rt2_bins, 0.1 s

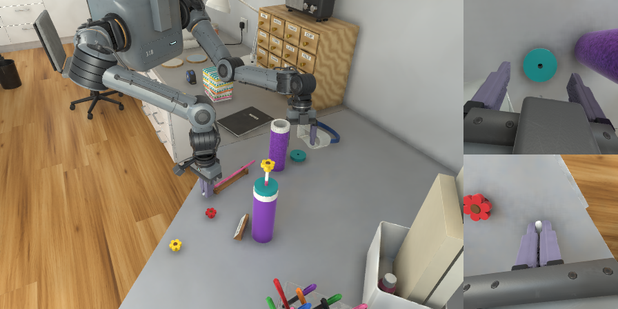R 527 -327 856, 0 0 -100, -98 22 0, 7. L 688 26 901, 15 -21 -97, -81 -59 0, 84. Base. Camera 996 -902 1567, -43 67 -61, 84 54 -1

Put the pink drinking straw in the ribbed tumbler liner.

0 128 130 141 129 126 132 236 128 128 128 128 128 128 28 128 128 128
